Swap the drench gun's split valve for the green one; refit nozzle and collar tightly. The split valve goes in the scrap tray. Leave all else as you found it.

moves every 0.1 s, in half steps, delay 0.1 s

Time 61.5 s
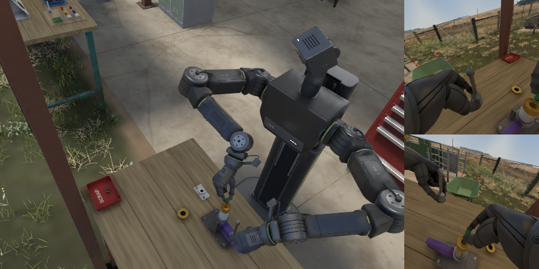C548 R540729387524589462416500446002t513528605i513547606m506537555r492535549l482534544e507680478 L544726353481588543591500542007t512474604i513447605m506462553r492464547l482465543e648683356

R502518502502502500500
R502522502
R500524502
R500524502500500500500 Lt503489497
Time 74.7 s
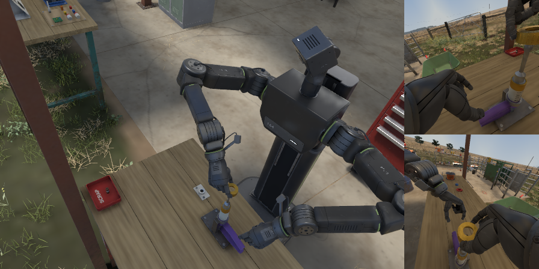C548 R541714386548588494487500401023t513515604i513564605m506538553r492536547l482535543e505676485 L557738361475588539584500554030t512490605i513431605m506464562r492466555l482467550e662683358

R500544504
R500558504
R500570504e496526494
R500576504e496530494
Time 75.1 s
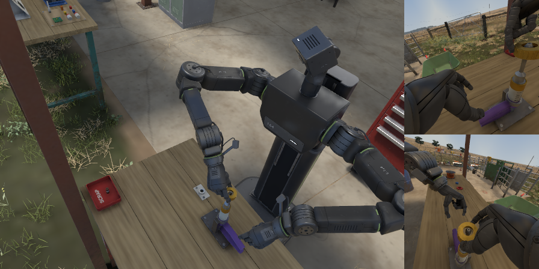C548 R540721386549587494487500401023t513515604i513564605m506538553r492536547l482535543e504679485 L557738361475588539584500554030t512490605i513431605m506464562r492466555l482467550e662683358

R500576502
R502564502
R502552502
R502542504
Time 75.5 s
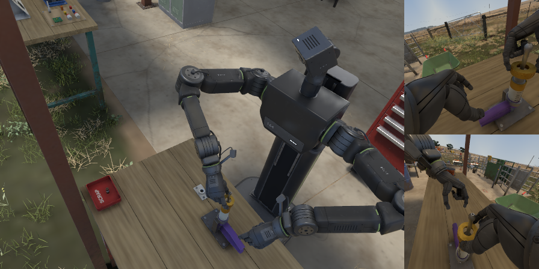C548 R540733386549587494487500401023t513515604i513564605m506538553r492536547l482535543e503685484 L557738361475588539584500554030t512490605i513431605m506464562r492466555l482467550e662684358

R500534504
R500528504
R500522502498504500500
R500514502498518500500
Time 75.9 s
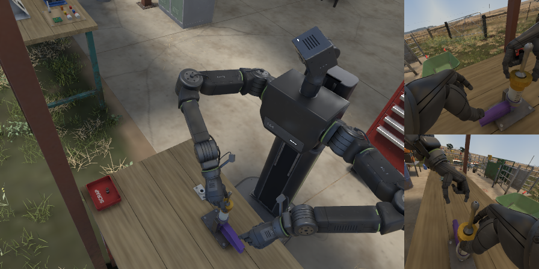C548 R540738386549587494487500401023t513515604i513564605m506538553r492536547l482535543e503687484 L557738361475588539584500554030t512490605i513431605m506464562r492466555l482467550e662684358

R502508504500532500500
R502502506500544500500
R504500508500550500500
R504500508500552500500
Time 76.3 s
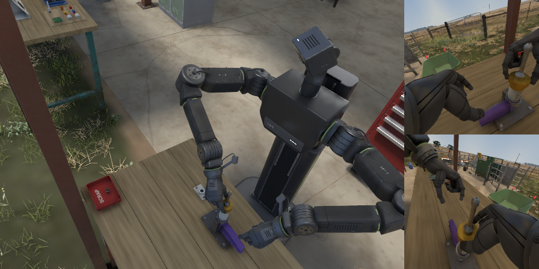C548 R540739386547587486471500404023t513514605i513563606m506538553r492536547l482535543e504682484 L557738361475589539584500554030t512490605i513431605m506464562r492466555l482467550e662684358

R504500508500554500500
R504500506500554500500
R504500506498554500500 L500498504
R502500504498540498500
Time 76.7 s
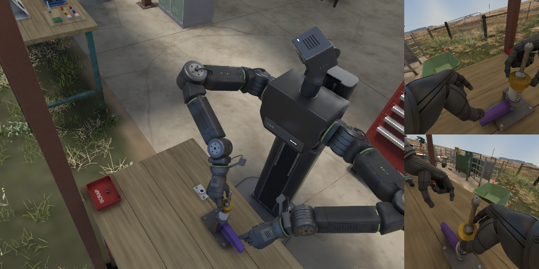C548 R540739387541587474446500416023t513515604i513564606m506538553r492536547l482535543e505677484 L557738361475588539584500554030t512490605i513431605m506464562r492466555l482467550e662684358

hold
hold
Rt503519496
R500500502500502500500
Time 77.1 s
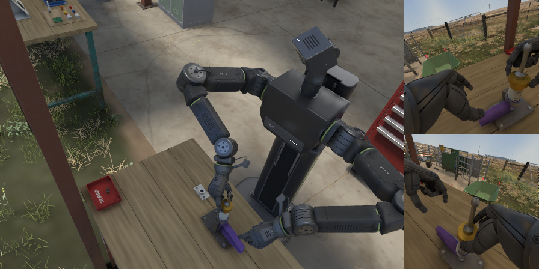C548 R540739387538587468435500424023t512515604i513564606m506538553r492536547l482535543e505680483 L557738361475588539584500554030t512490605i513431605m506464562r492466555l482467550e662684358

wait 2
R502500502500502500500t502514497i501486497
Rt501505499i500495499
R502500502500502500500t500499500i500501500
Rt500499500i500501500
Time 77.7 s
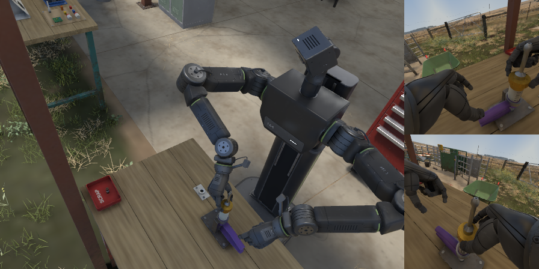C548 R541739387537587468434500424026t513513604i513565606m506538553r492536547l482535543e505680483 L557738361475588539584500554030t512490605i513431605m506464562r492466555l482467550e662684358

Rt500498500i500502500
R502500502t500498500i500502500
R512500506t500497500i500503500
R518498510500498500500m500500501r500500501l500499501
R510498518500496500500m500499505r500498503l500500502
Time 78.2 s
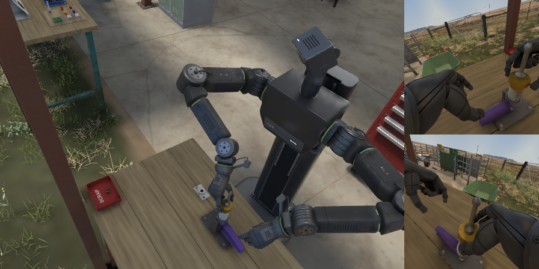C548 R541739387537587468434500425030t513511604i513568606m506538553r492536547l482535543e505680482 L557738361475588539584500554030t512490605i513431605m506464562r492466555l482467550e662684358

R496498524l500500502
R488500532500496500500l500500502
R488500538i500495500r500500501
R499500542i500493500r500500501
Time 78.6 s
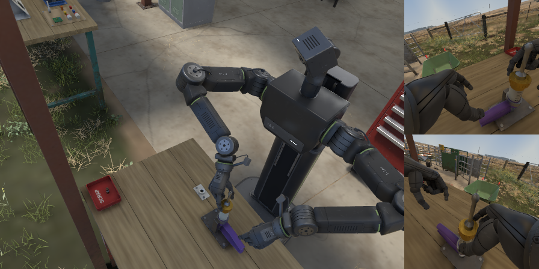C548 R541739389538587468436500423033t513510604i513574605m506537558r492534550l481535545e504680484 L557738361475588539584500554030t512490605i513431605m506464562r492466555l482467550e662684358

R511498542500498500500i500491500
R522498536500496500500i500489500
R526498528i501487500e498494508
R498500518i503486500
